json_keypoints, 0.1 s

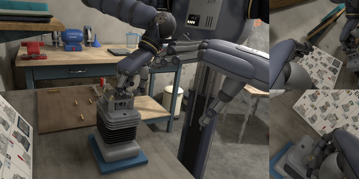R 490 -4 1054, 0 0 -100, 97 -25 0, 2, tips 18 35 106, 19 59 108, 6 45 62, -10 43 56, -22 42 51. L 594 197 1166, 3 -65 -76, -4 76 -65, 96, tips 15 12 123, 21 -106 124, 4 -107 125, -13 -107 121, -28 -103 103. Base. Camera 895 335 1286, -72 -58 -36, -65 76 7
{"right": {"points": [489.7, -3.9, 1174.5, 479.4, -0.9, 1054.5, 500.5, -6.2, 1054.5], "thumb": [18.1, 35.4, 105.7], "index": [18.7, 58.8, 108.2], "middle": [6.4, 45.5, 62.4], "ring": [-10.0, 42.6, 56.0], "little": [-21.8, 41.7, 50.8]}, "left": {"points": [590.1, 274.9, 1257.1, 591.9, 241.6, 1128.1, 596.0, 153.2, 1203.1], "thumb": [15.3, 12.4, 122.9], "index": [21.3, -105.8, 124.2], "middle": [4.4, -106.6, 125.0], "ring": [-12.6, -106.9, 121.5], "little": [-27.9, -103.0, 103.0]}, "base": [0.0, 0.0, 0.000]}

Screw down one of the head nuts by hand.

{"right": {"points": [489.9, -6.4, 1173.3, 480.1, -3.8, 1053.3, 499.4, -9.0, 1053.3], "thumb": [20.1, 50.5, 96.7], "index": [21.8, 42.0, 96.7], "middle": [6.5, 45.5, 62.4], "ring": [-10.1, 42.2, 56.1], "little": [-21.4, 41.5, 51.2]}, "left": {"points": [590.1, 273.7, 1257.4, 591.9, 240.5, 1128.3, 596.0, 152.1, 1203.2], "thumb": [15.8, 11.6, 123.5], "index": [21.3, -106.0, 124.3], "middle": [3.9, -106.0, 125.4], "little": [-28.1, -104.7, 102.5]}}
